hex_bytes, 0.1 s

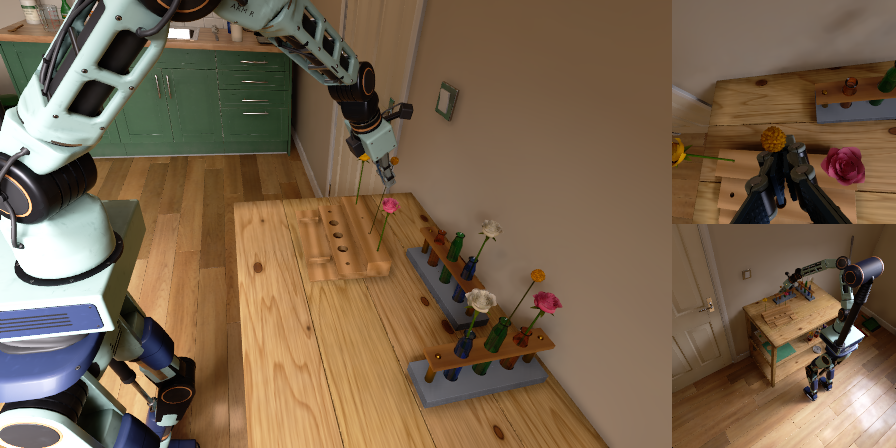R 160 414 776, 41 84 34, 48 11 -87, 1. Base. Camera 1491, 5 58 81, 100 -9 0

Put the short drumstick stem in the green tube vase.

81F8027D6800800800FFF800800800
